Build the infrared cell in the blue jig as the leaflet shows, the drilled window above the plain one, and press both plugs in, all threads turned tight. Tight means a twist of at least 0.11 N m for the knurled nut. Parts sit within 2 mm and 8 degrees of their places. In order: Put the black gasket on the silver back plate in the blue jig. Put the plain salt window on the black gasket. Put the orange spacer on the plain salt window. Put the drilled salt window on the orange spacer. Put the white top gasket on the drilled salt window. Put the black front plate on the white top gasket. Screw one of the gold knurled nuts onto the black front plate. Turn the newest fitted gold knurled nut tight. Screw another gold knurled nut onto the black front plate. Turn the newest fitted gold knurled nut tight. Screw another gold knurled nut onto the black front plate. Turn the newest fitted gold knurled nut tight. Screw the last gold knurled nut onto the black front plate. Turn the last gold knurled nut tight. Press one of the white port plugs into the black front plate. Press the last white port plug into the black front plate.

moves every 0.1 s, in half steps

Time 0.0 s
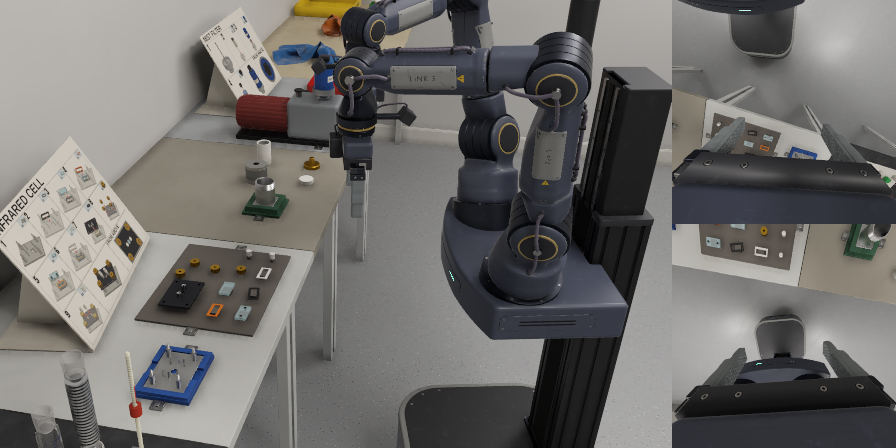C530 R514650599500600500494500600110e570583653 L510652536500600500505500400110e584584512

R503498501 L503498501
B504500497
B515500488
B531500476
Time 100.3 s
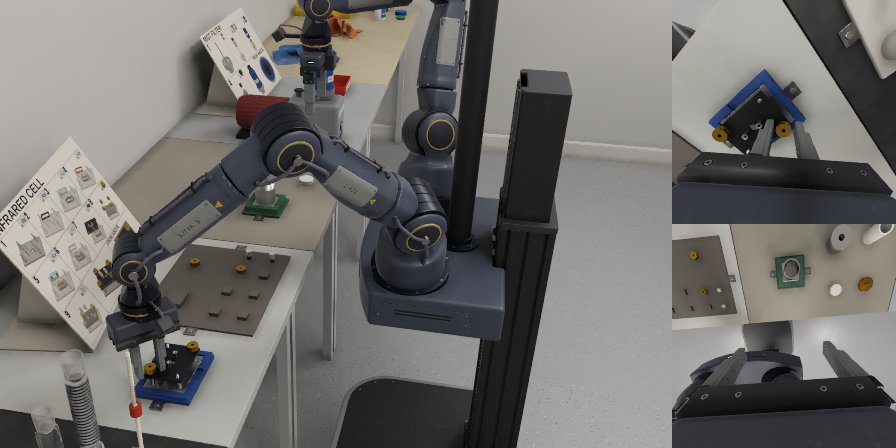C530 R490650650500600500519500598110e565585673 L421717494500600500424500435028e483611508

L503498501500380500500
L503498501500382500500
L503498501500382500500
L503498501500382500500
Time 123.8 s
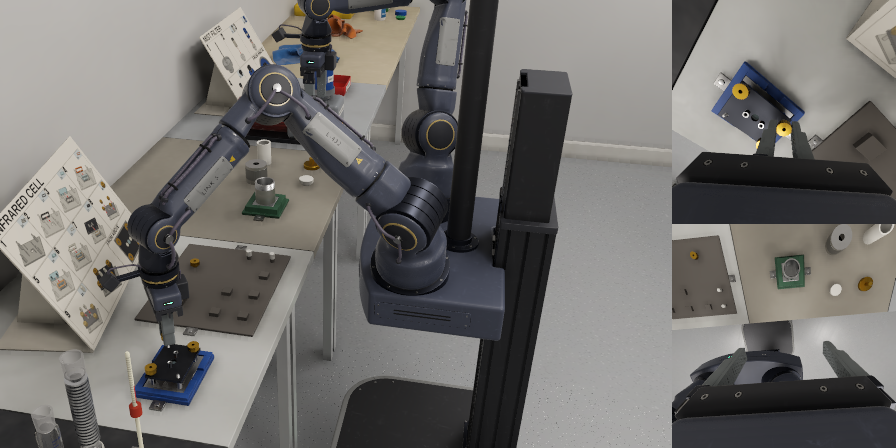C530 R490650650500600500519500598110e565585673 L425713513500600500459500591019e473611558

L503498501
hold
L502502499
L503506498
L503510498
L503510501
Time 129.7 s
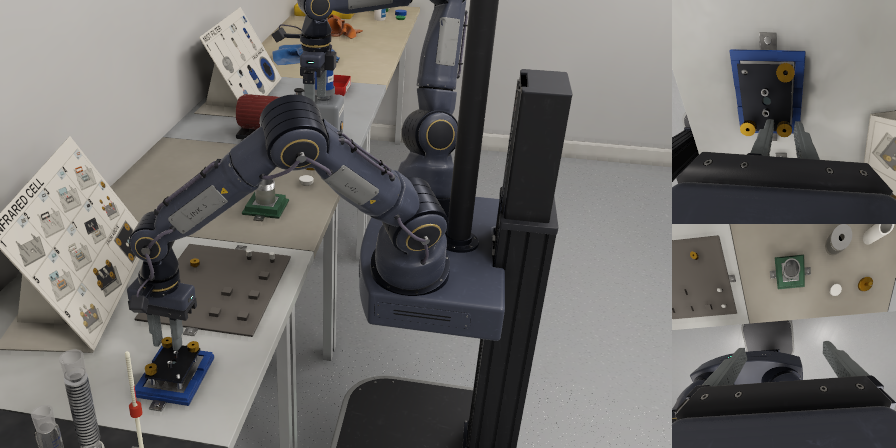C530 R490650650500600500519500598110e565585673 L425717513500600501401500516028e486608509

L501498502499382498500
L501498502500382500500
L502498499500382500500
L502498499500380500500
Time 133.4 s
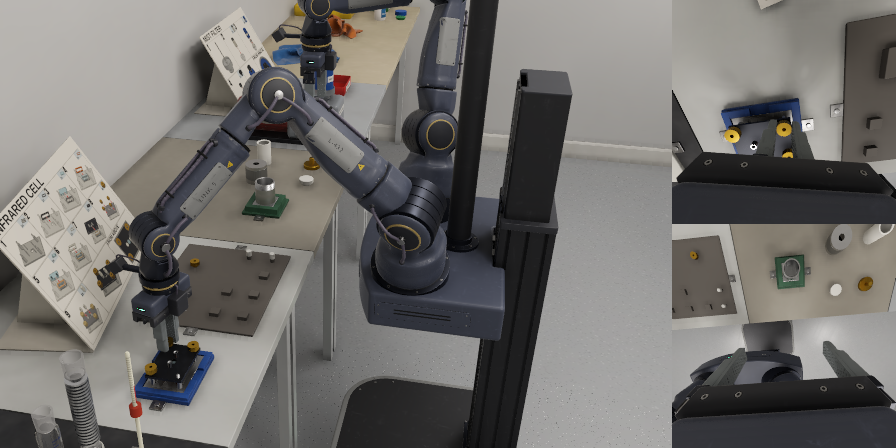C530 R490650650500600500519500598110e565585673 L425717513500600500552500585019e475608548

L502498499500620500500
L502498499500618500500
L502498499500618500500
L503498501500620500500
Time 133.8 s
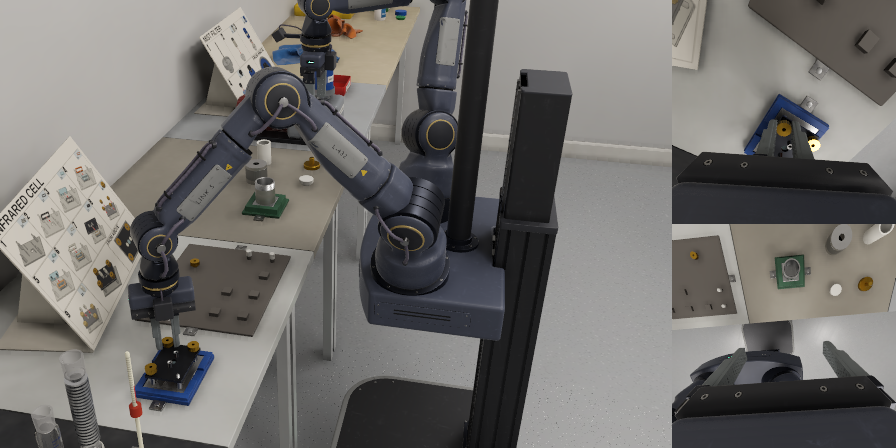C530 R490650650500600500519500598110e565585673 L425717513500600500599500517019e477605539

L503498501500618500500
L503498501502616499500
L503498501502618499500
L503498501500620500500
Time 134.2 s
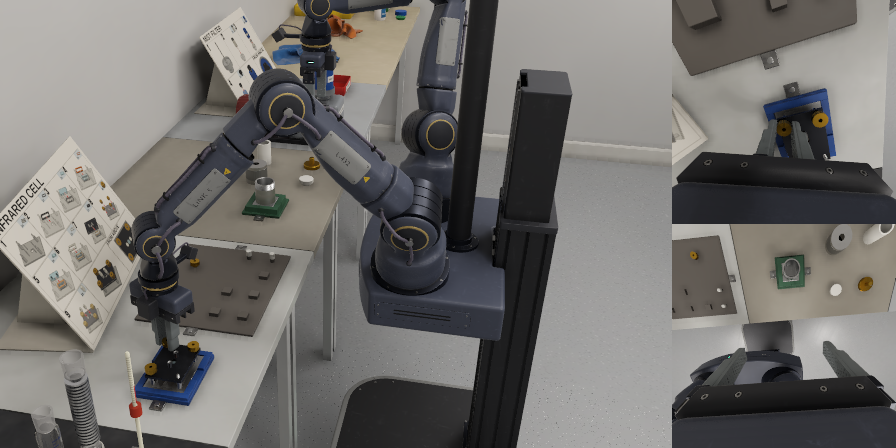C530 R490650650500600500519500598110e565585673 L425717513500600500579500438019e480604531

L503498501500618500500
L503498501500616500500
L504498500500616500500
L504498500500622500500
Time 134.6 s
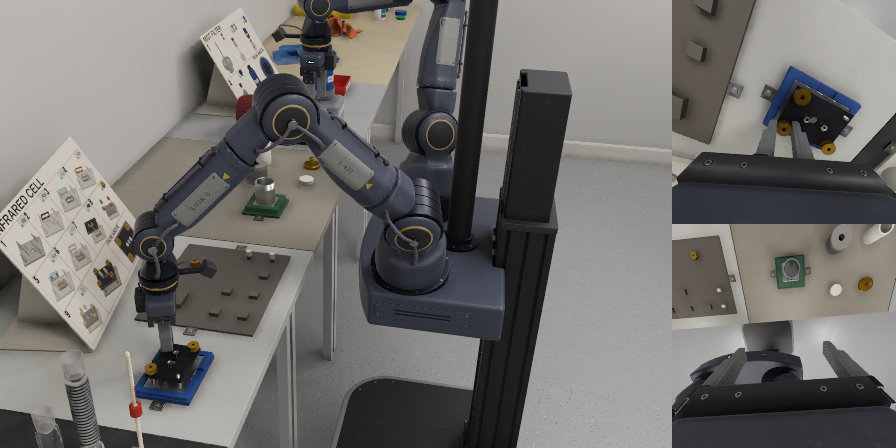C530 R490650650500600500519500598110e565585673 L425717513499600500507500400019e482604523

L504498500500620500500
L504498500499618498500
L504498500499618498500
L503498498500618500500
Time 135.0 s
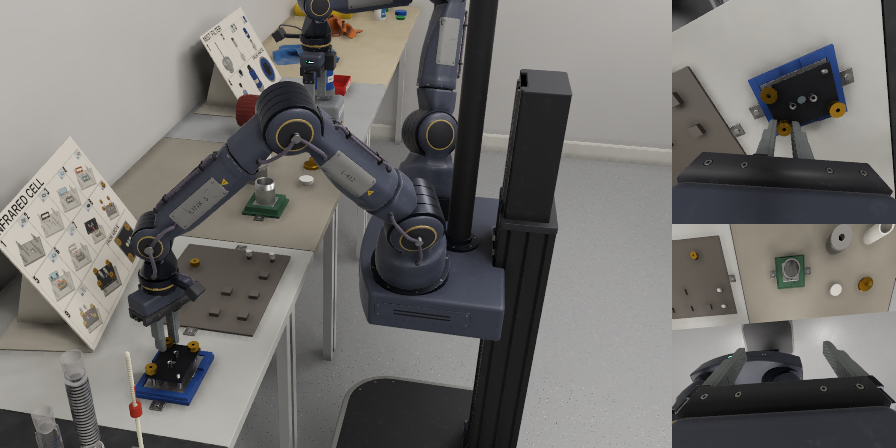C530 R490650650500600500519500598110e565585673 L425717513500600500430500428019e484606516

L503498498500618500500
L503498498500618500500
L503498498500618500500
L502498499500618500500
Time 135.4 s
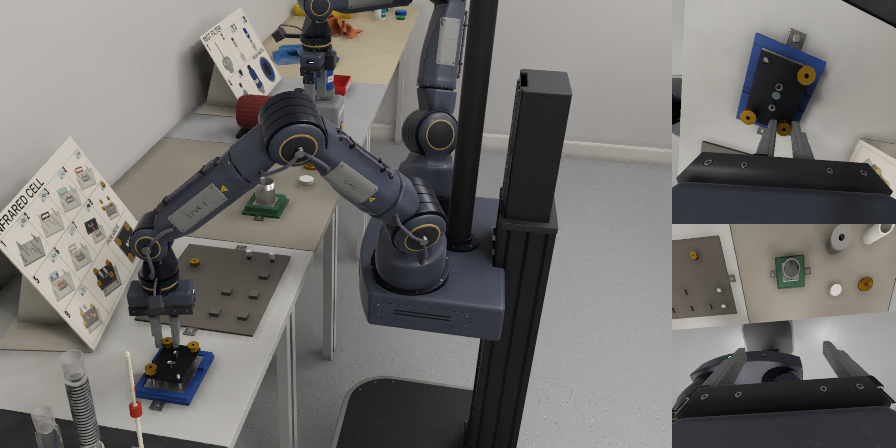C530 R490650650500600500519500598110e565585673 L425717513500600500400500504019e485607510

L502498499500620500500
L502498499500618500500
L502498499500620500500
L502498499498620501500
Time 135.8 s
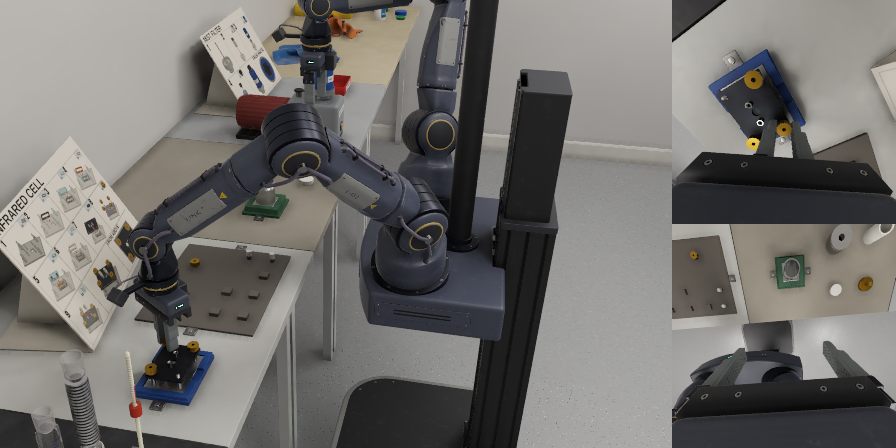C530 R490650650500600500519500598110e565585673 L425717513500600500436500577019e487610504

L502498499500618500500
L502498499500614500510
L500498500500574500509
L500498500500528500500
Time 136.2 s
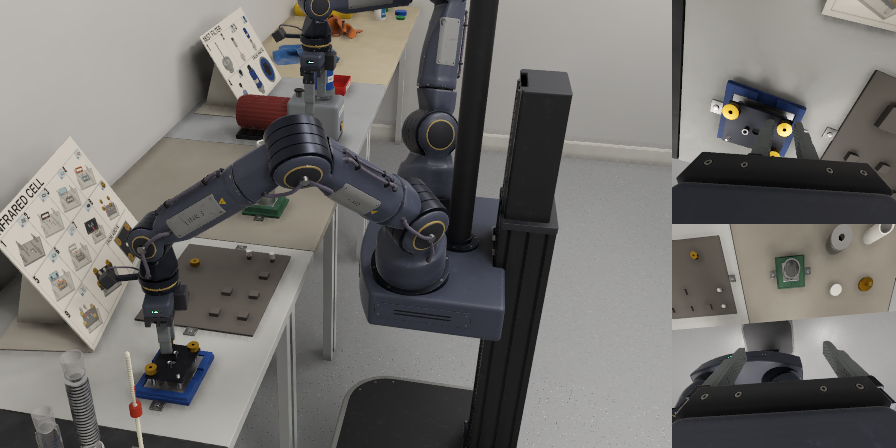C530 R490650650500600500519500598110e565585673 L425717513500600500494500600029e488612500

hold
L503500501501492502500
L503500501501454502500
L503498501500410500500
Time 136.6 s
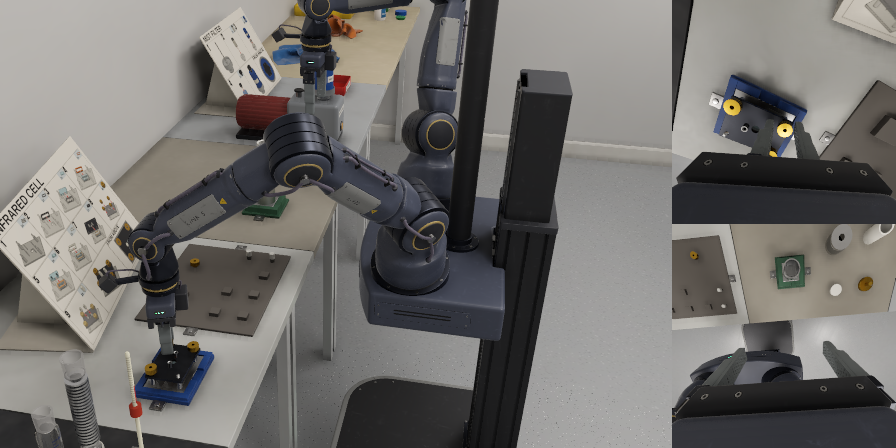C530 R490650650500600500519500598110e565585673 L425717512500600501475499597028e488612500

L501496502500388500500
L501498502500380500500
L503498501500382500500
L503498501500382500500
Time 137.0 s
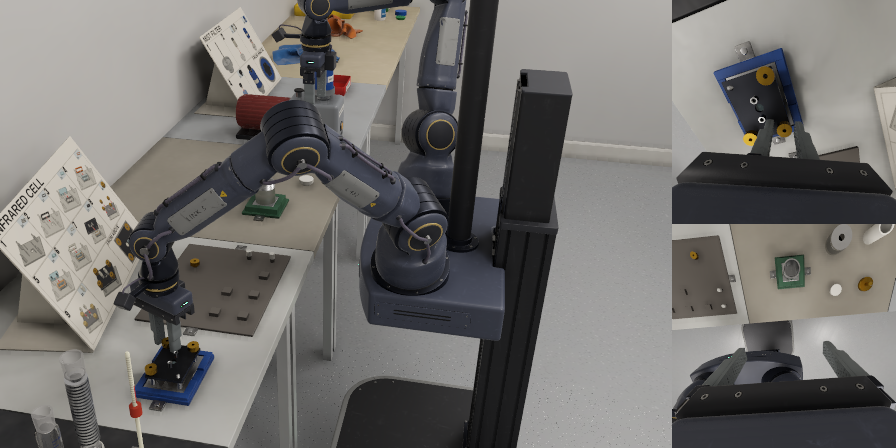C530 R490650650500600500519500598110e565585673 L425717513500600500411500546028e486609506

L501498502500382500500
L501498502500382500500
L501498502500380500500
L503498501500382500500
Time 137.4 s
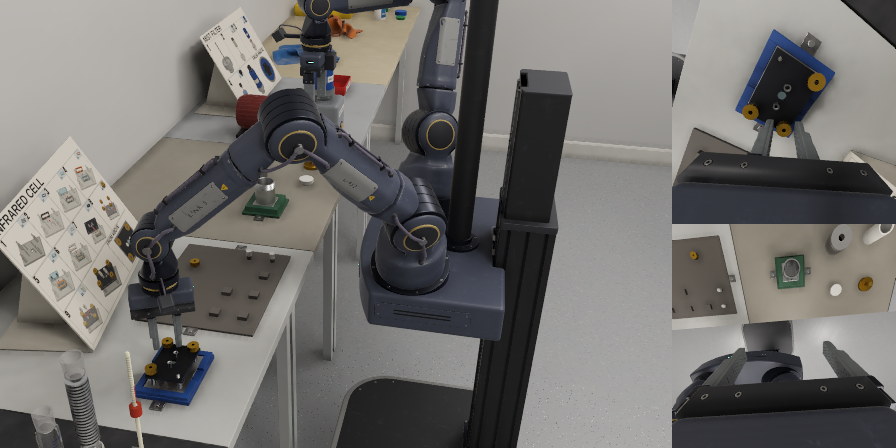C530 R490650650500600500519500598110e565585673 L425717513500600500407500464028e485607511

L503498501500382500500
L503498501500382500500
L503498501500380500500
L503498501500380500500e486494539
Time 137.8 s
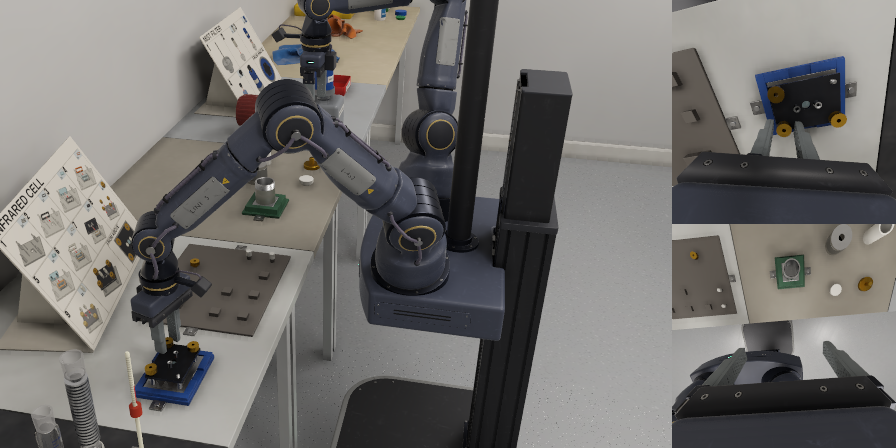C530 R490650650500600500519500598110e565585673 L425717513500600500464500407028e483605518

L501498502502380499500
L501498502500382500500
L502500499500380500500
L502498499500380500500
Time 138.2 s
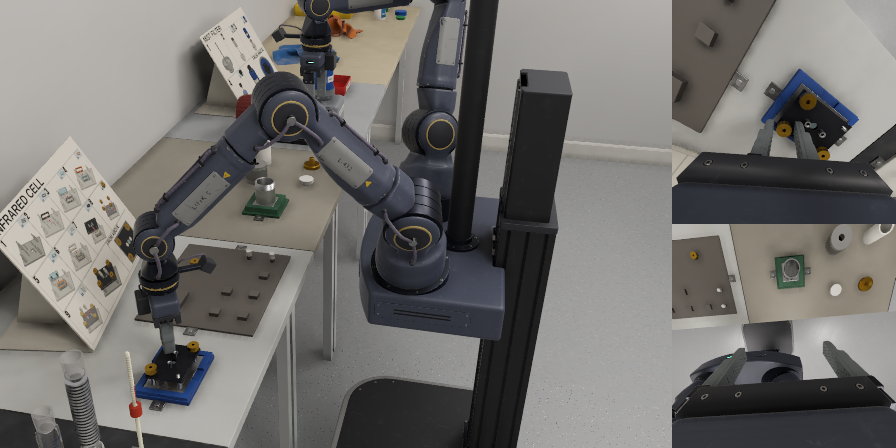C530 R490650650500600500519500598110e565585673 L425717513500600500546500411028e481604525

L502498499500380500500
L501498502500384500500
L501498502500382500500
L503498501500382500500
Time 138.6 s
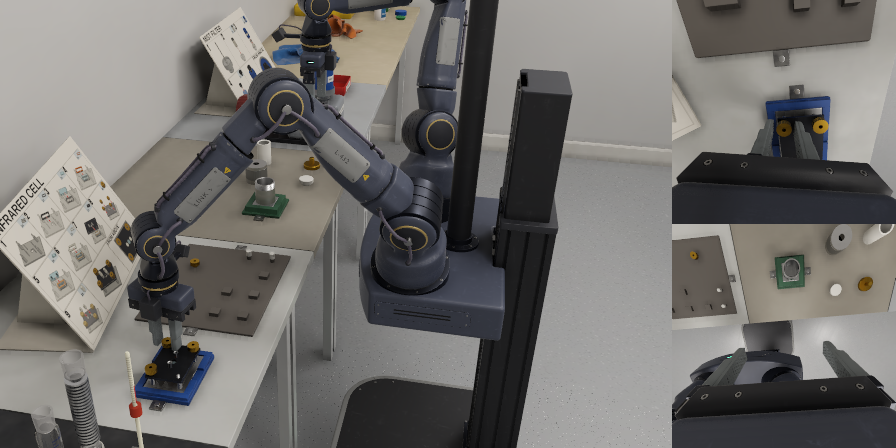C530 R490650650500600500519500598110e565585673 L425717513500600500597500474028e479604533

L503500501500380500500
L503500501500380500500
L503498501500382500500
L500498500500380500500
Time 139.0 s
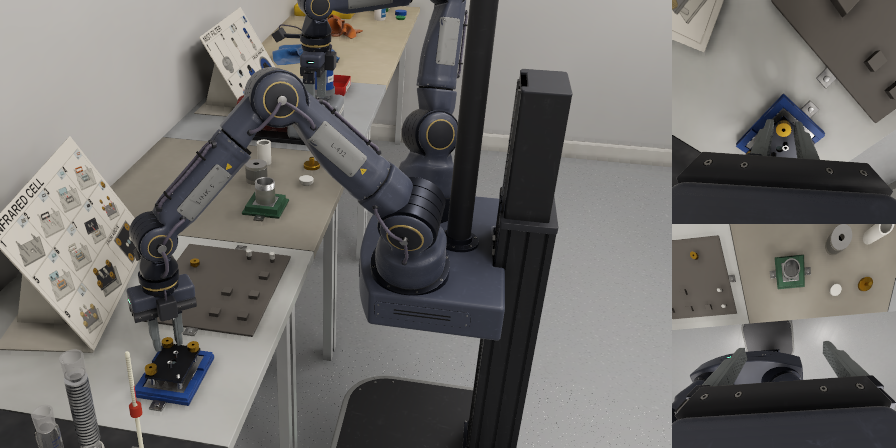C530 R490650650500600500519500598110e565585673 L425717513500600500584500555028e476606541

L503498501500382500500
L503498501500382500500
L503498501498380501500
L503500501500380500500
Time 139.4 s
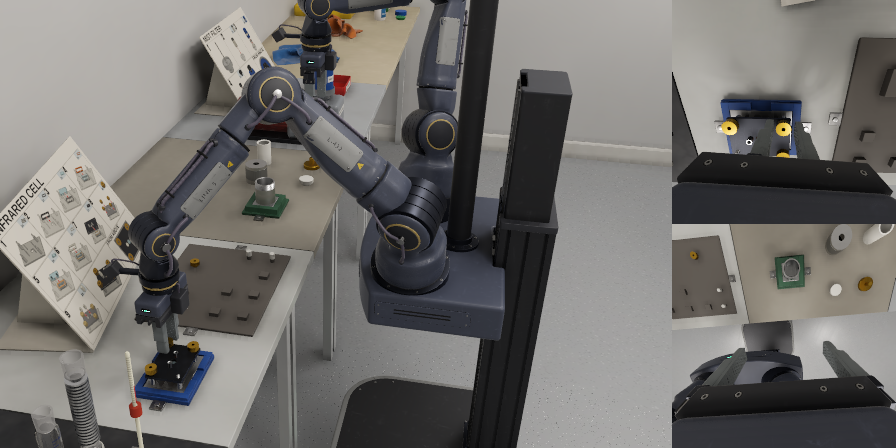C530 R490650650500600500519500598110e565585673 L425717513500600500515500599028e474609549

L503500501500380500500
L503498501500388500484
L501498502500430500500
L503498501500470500500
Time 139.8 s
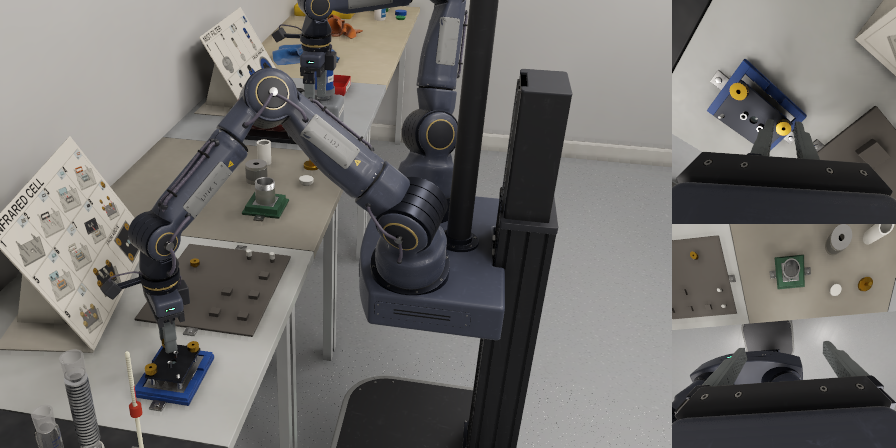C530 R490650650500600500519500598110e565585673 L425717513500600500454500589028e472612557

L502500499
hold
hold
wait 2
L502500499500548500490
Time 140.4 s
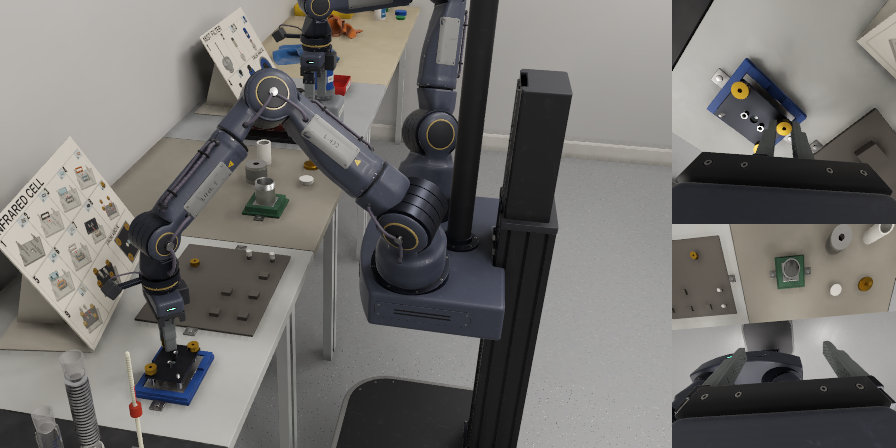C530 R490650650500600500519500598110e565585673 L426717513500600500453500588020e472613557

L502500499500596500500
L500500500500618500500
L500500500500620500500
L500500500500618500500
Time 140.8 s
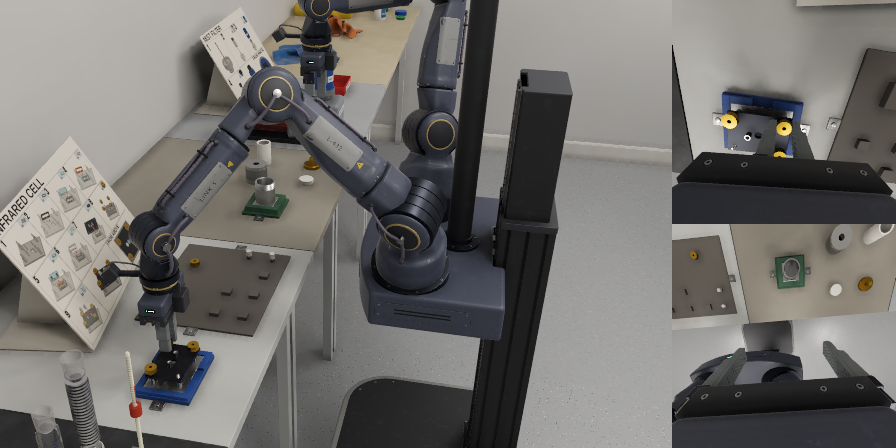C530 R490650650500600500519500598110e565585673 L426717513500600500524500597019e474609550

L500500500501622502500
L500500500501622502500
L501500502500620500500
L501500502500620500500
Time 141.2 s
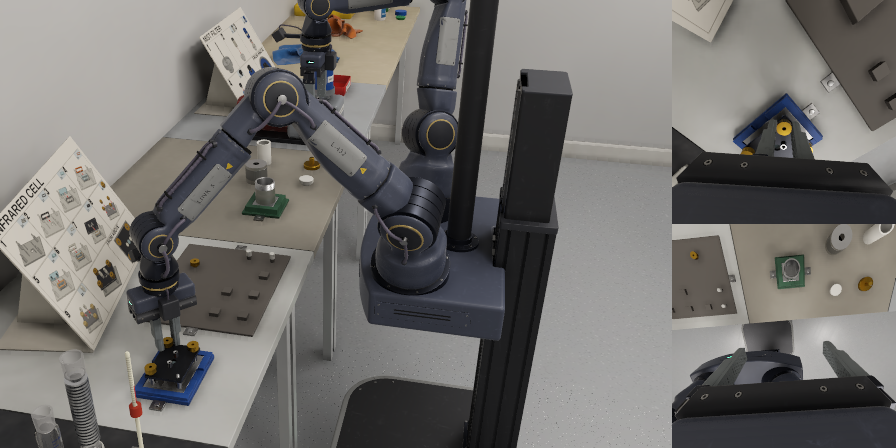C530 R490650650500600500519500598110e565585673 L425717513500600500589500546019e477606541

L501500502500622500500
L503500501502620499500
L503500501502620499500
L504500502502620499500
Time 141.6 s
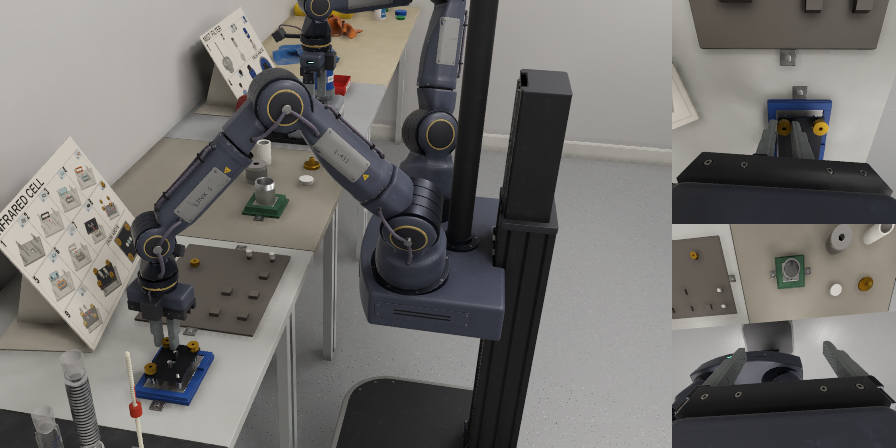C530 R490650650500600500519500598110e565585673 L425717513500600500593500462019e479604532

L506500501500618500500
L506500501500618500500
L506500501500618500500
L504500500501622497500
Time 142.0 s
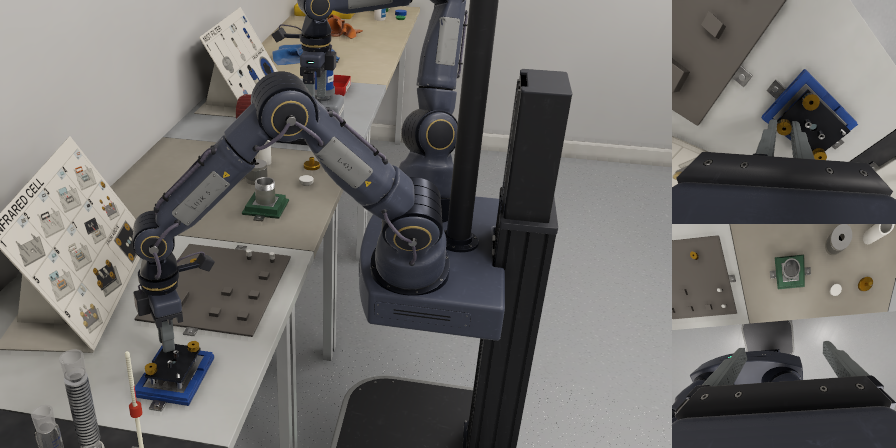C530 R490650650500600500519500598110e565585673 L425717513499600500534500406019e481604524

L504500500499620498500
L506500499500622500500
L506500499500618500500
L505500497499618498500
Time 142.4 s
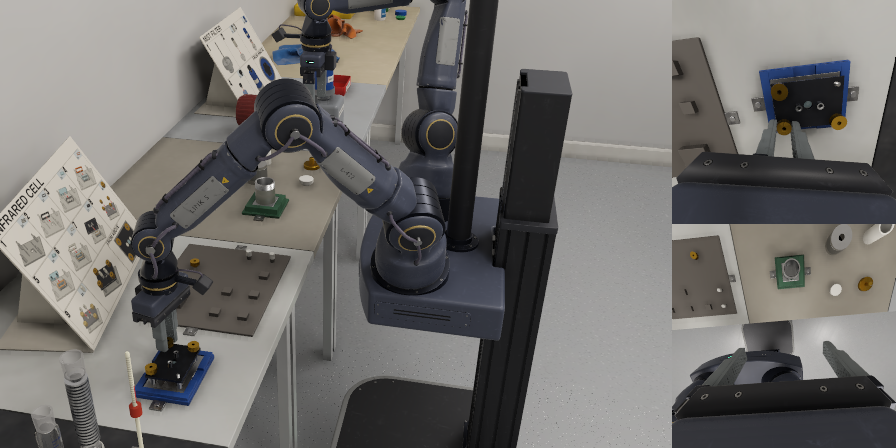C530 R490650650500600500519500598110e565585673 L425717513499600500452500412019e483605517

L505500497499622498500
L505500497500620500500
L505500497500618500500
L503500498500620500500
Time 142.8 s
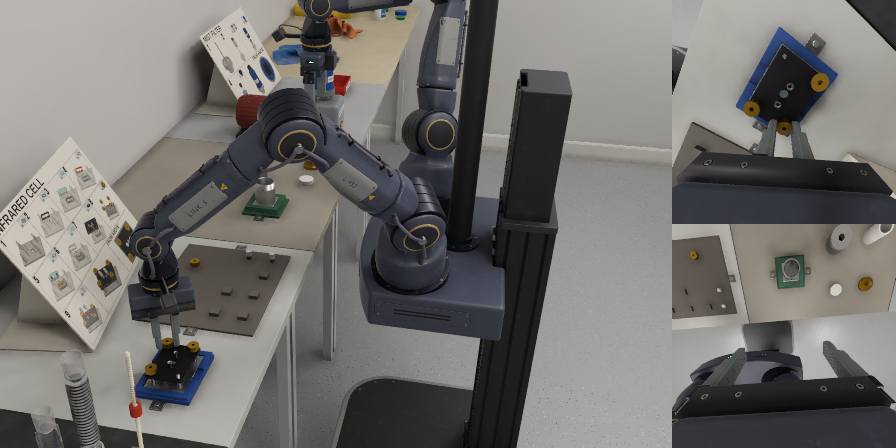C530 R490650650500600500519500598110e565585673 L425717513500600500402500480019e485607511

L502500496500618500500
L502500496500620500500
L502500496498618501500
L501500497498622501500
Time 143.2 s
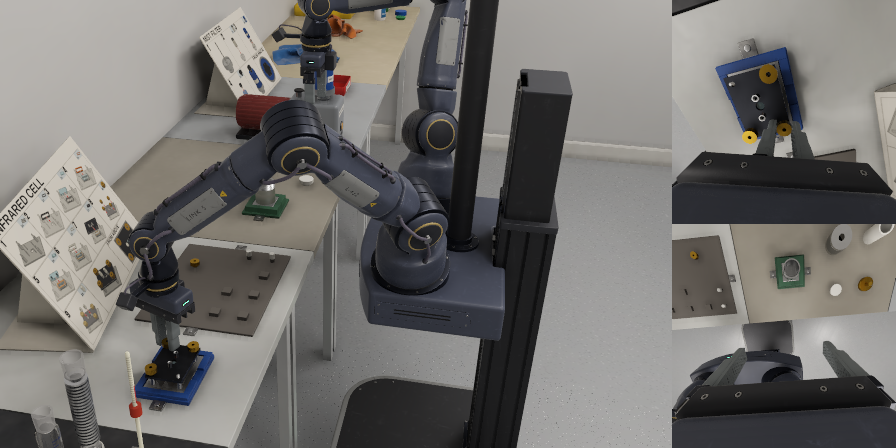C530 R490650650500600500519500598110e565585673 L425717513500600500420500559020e487610505

L503500501500612500500
L503500501500574500500
hold
hold
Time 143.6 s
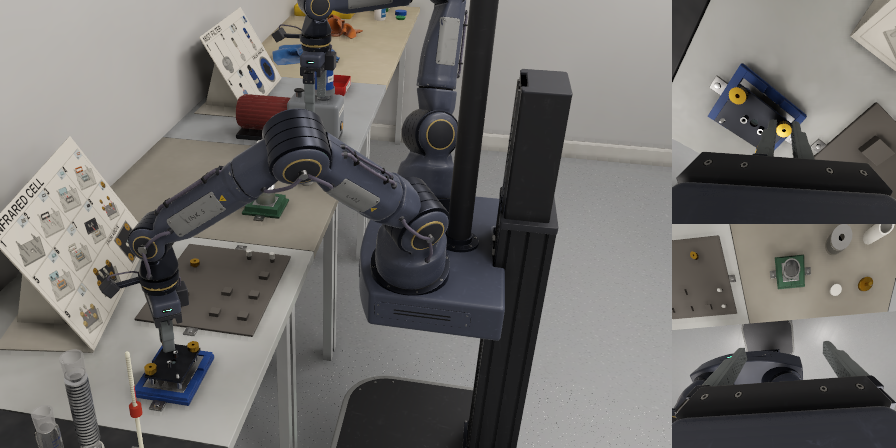C530 R490650650500600500519500598110e565585673 L425717513500600500461500592020e487611502

hold
L504500500500500500510
L504500500500500500509
hold
hold
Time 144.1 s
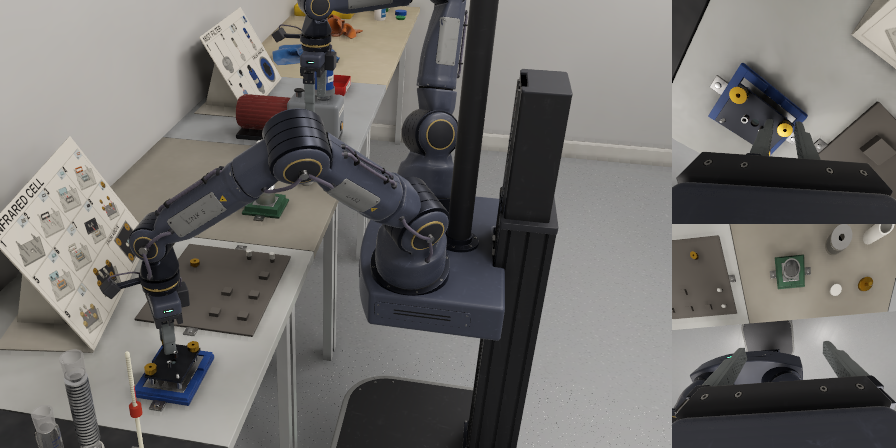C530 R490650650500600500519500598110e565585673 L425717513500600500461500592029e487611502

hold
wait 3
L501482502
L501468506500492500504
L501462528500458500500
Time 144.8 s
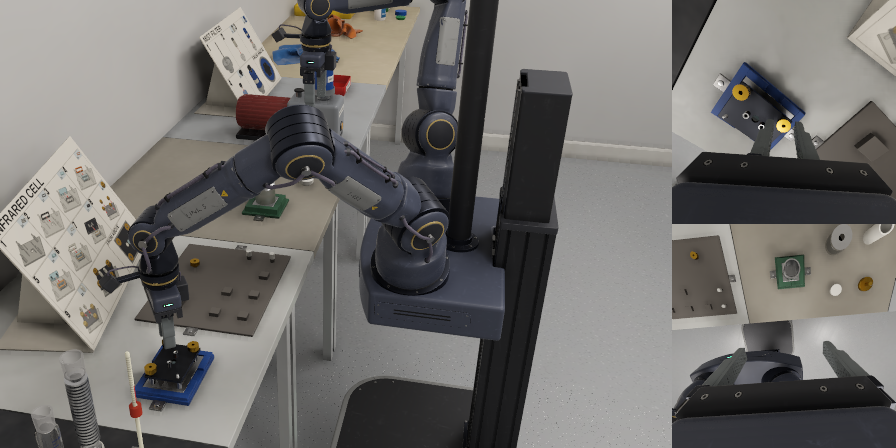C530 R490650650500600500519500598110e565585673 L425713513500600500456500590028e489610502

L501470551500420500500
L500484568500398500500
L499496574500386500500
L500502575500384500500
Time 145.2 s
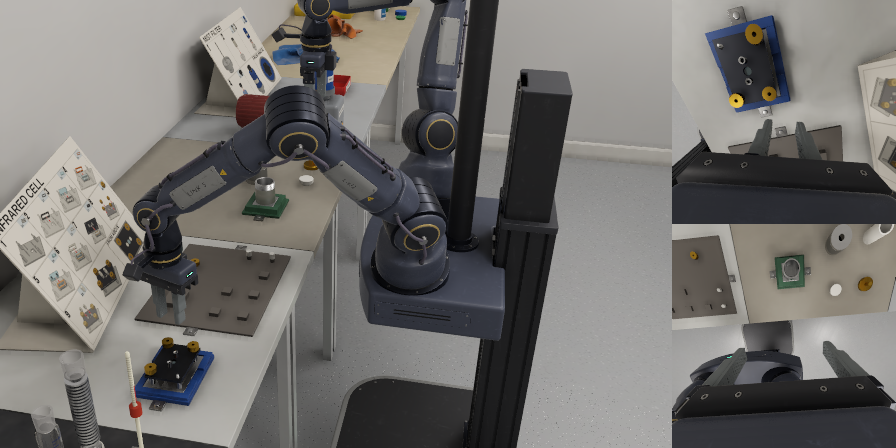C530 R490650650500600500519500598110e565585673 L425711527500600500408500539032e487605511

L500504575500384500500
L501502577500382500500
L500502575500382500500
L500502575500382500500e485492571
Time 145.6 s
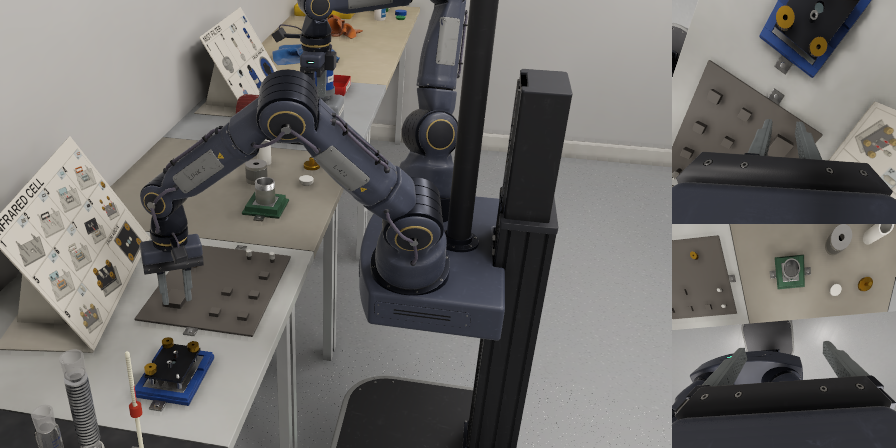C530 R490650650500600500519500598110e565585673 L424712542500600500409500460032e483603523

L500504573500384500500e488494571
L500502575500380500500e489494573
L500502573501382502500e490496572
L500502575501382502500
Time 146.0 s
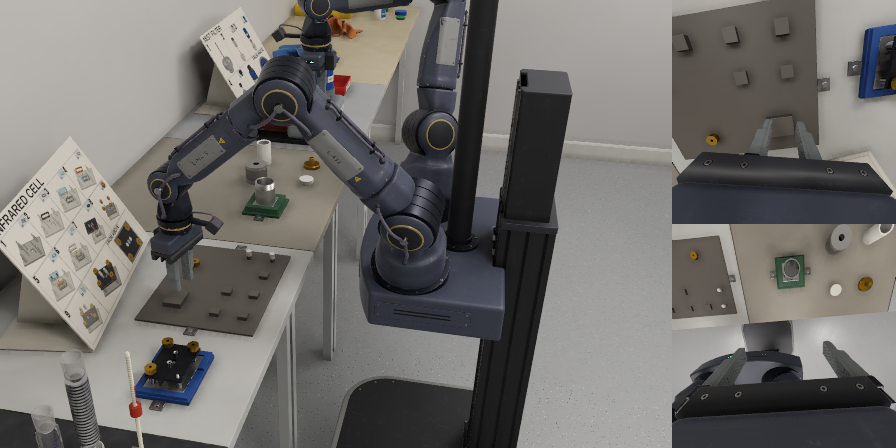C530 R490650650500600500519500598110e565585673 L424712558500600500468500405032e481602538

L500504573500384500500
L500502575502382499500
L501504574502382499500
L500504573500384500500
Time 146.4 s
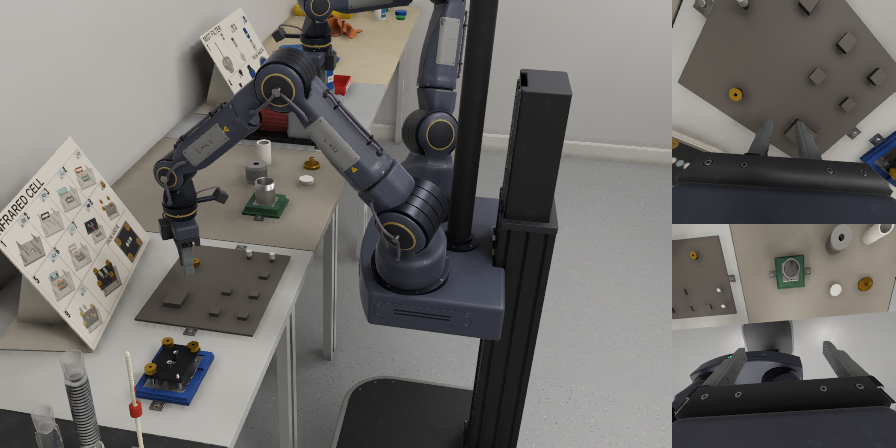C530 R490650650500600500519500598110e565585673 L424713573501600500548500412032e480603554

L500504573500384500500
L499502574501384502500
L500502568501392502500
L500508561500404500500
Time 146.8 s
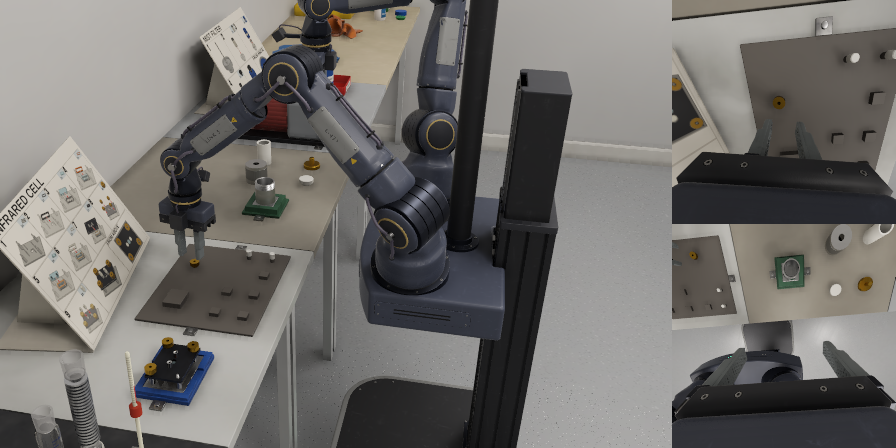C530 R490650650500600500519500598110e565585673 L423714588500600500596500472032e482606570

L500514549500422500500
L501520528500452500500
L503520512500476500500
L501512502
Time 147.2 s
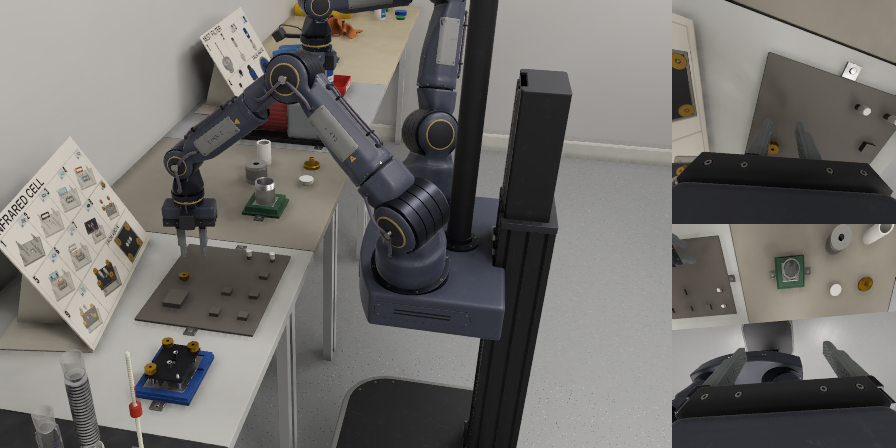C530 R490650650500600500519500598110e565585673 L423718593500600500600500503032e483610579

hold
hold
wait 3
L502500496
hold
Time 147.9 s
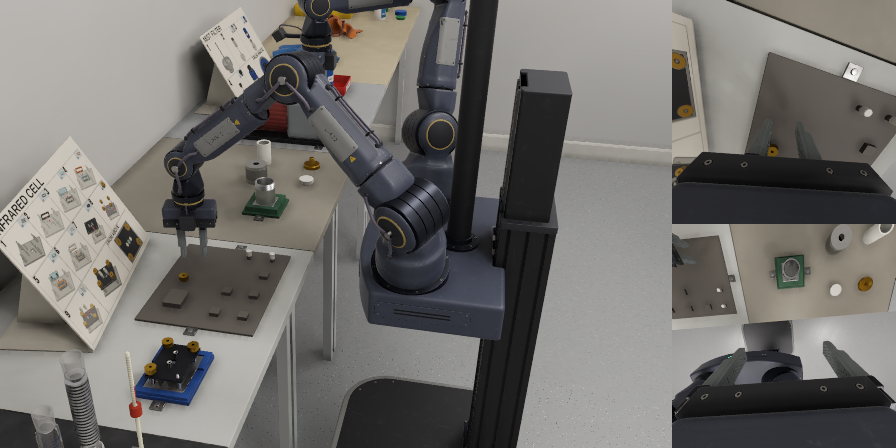C530 R490650650500600500519500598110e565585673 L423719593500600500600500502032e482610579

hold
hold
L498498489
L495498477
L492498456
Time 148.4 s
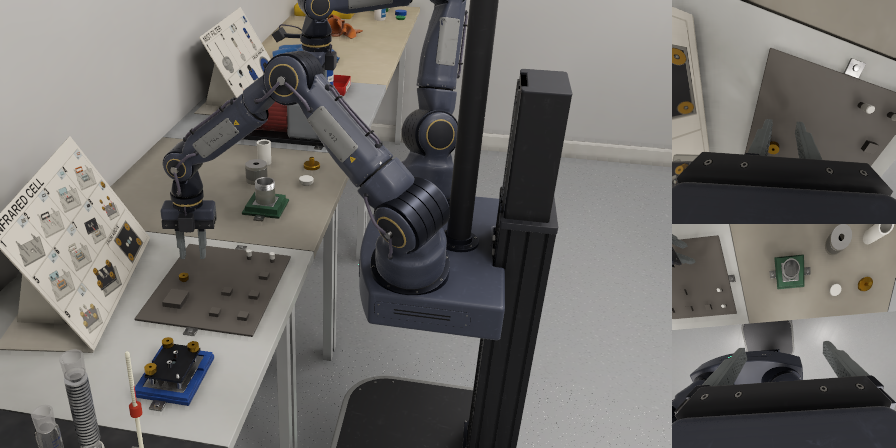C530 R490650650500600500519500598110e565585673 L423719591500600500600500502032e482610578

L489498444
L489498444
L490500450
L495498465
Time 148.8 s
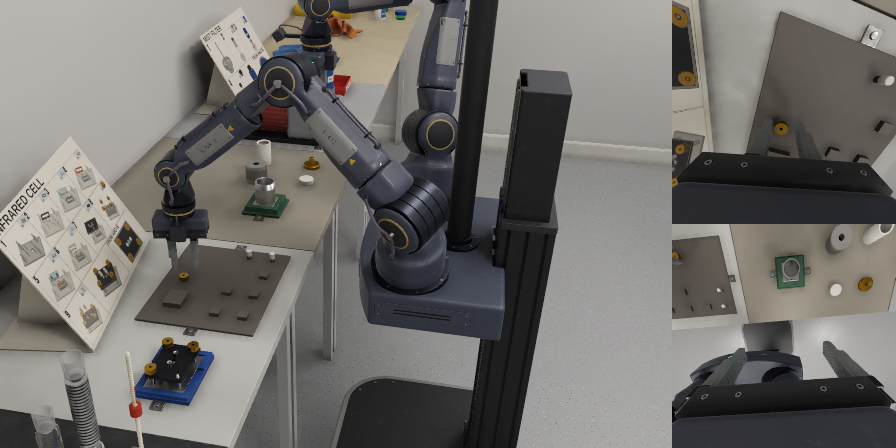C530 R490650650500600500519500598110e565585673 L420719580500600500600500502032e480609572

L496498479
L498498489
hold
hold
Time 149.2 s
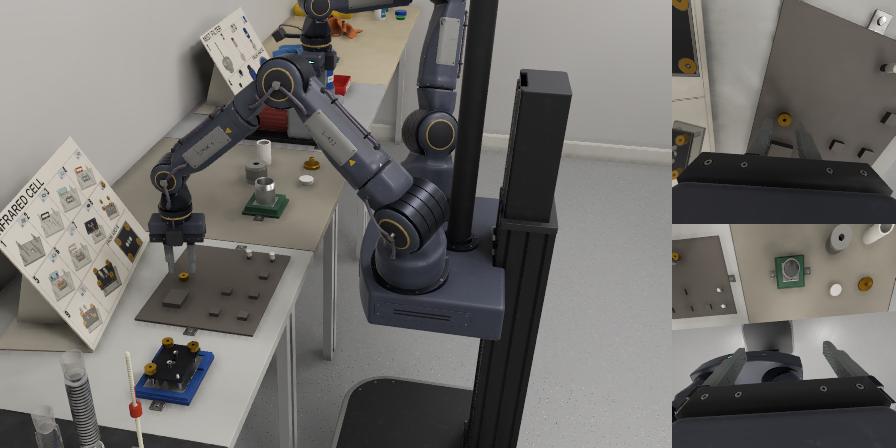C530 R490650650500600500519500598110e565585673 L420718577500600500600500502032e479609571

hold
L503506501
L503516501
L502524499
L502526499
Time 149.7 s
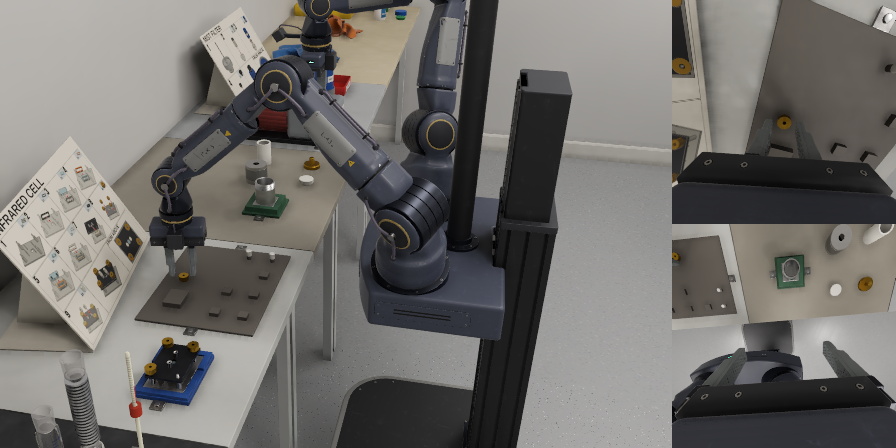C530 R490650650500600500519500598110e565585673 L420721578500600500600500502032e478610571

L502520499
L502512499
hold
hold
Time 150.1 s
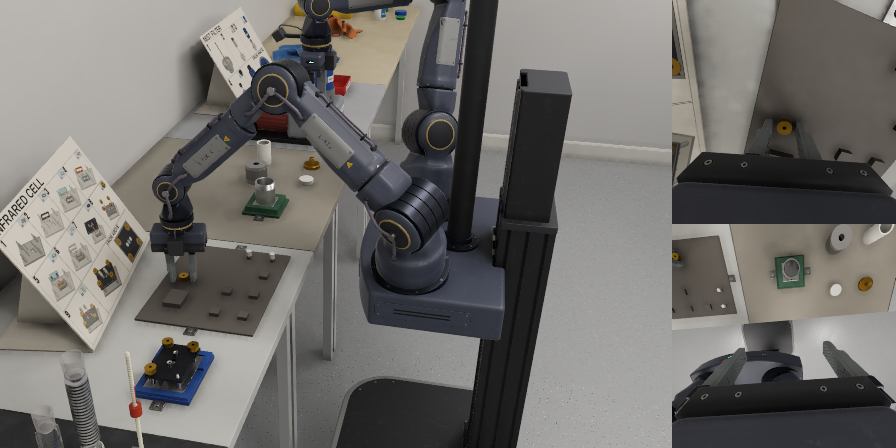C530 R490650650500600500519500598110e565585673 L420725578500600500600500502032e477612572

L502500499501500502480
hold
hold
hold
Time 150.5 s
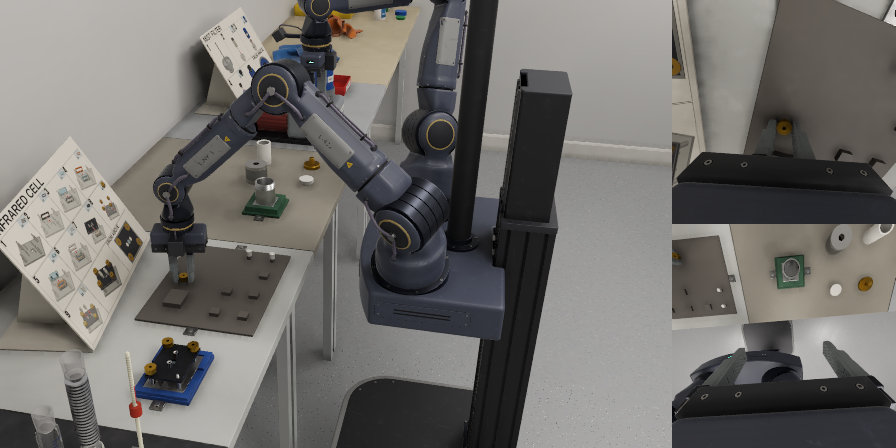C530 R490650650500600500519500598110e565585673 L420725578500600500600500502020e477612571

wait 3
L500498500500500500490
hold
L502498499
hold
hold
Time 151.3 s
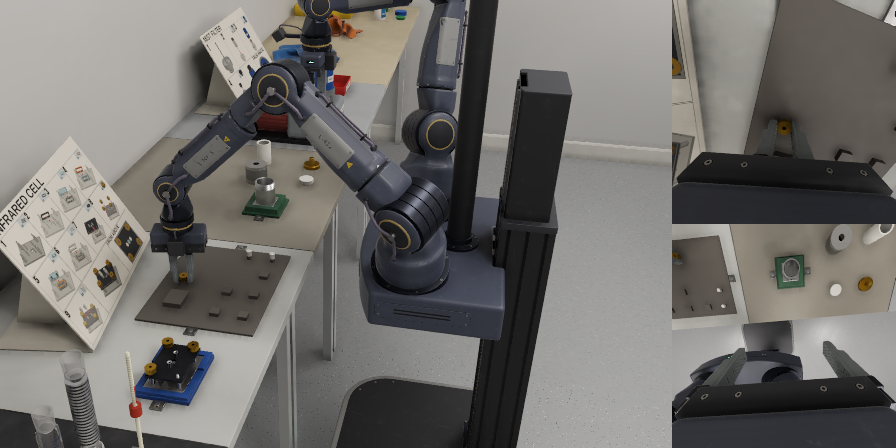C530 R490650650500600500519500598110e565585673 L420725578500600500600500502019e477612572

hold
L502484499
L501466494500496500500
L507448472500480500500
L511442446500462500500
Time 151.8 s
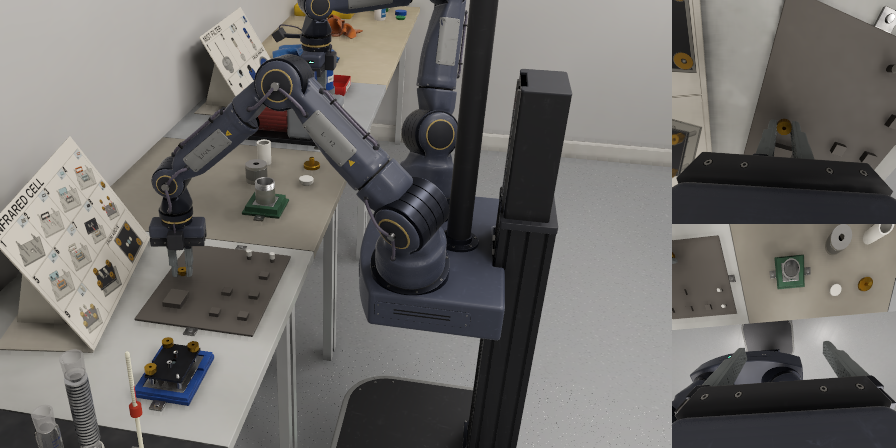C530 R490650650500600500519500598110e565585673 L420719576499600500600501507019e479609570

L517456417500440500500
L519476394500424500500
L520490384500416500500
L520492384500416500500
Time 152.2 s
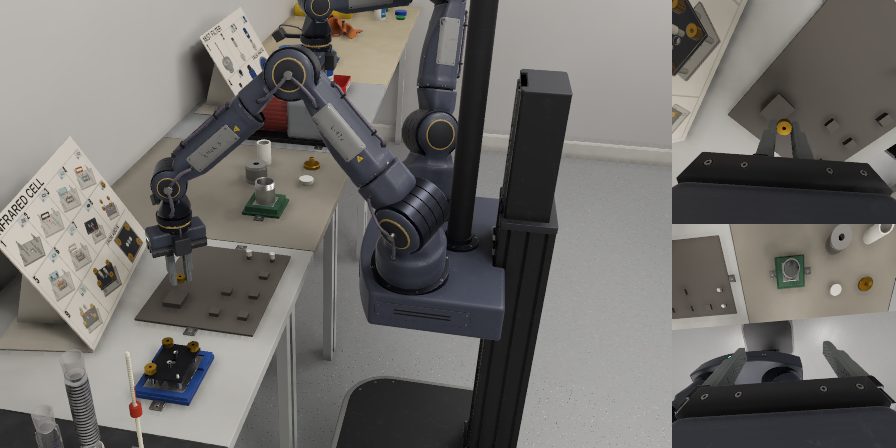C530 R490650650500600500519500598110e565585673 L423713556499600500584500554019e483603564

L522492383500414500500
L522492383500416500500
L523492385500416500500
L522494383499416498500
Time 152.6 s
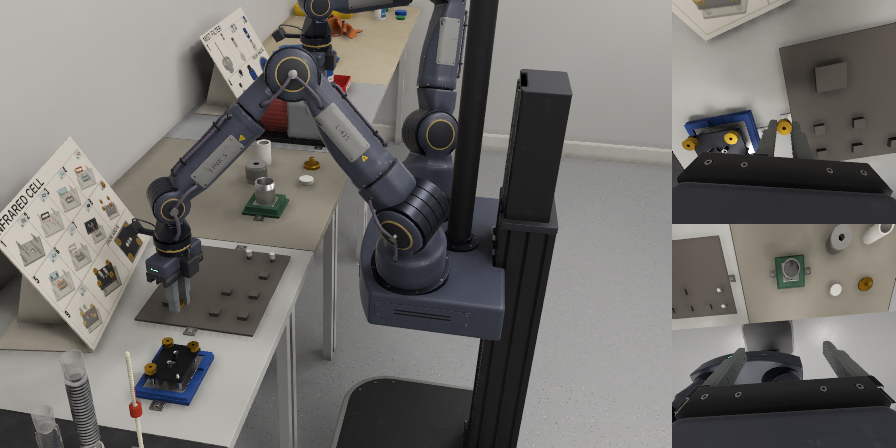C530 R490650650500600500519500598110e565585673 L427711533499600500539500592019e482602558

L522494383499414498500
L522492383500414500500
L521492386500416500500
L521494389500420500500
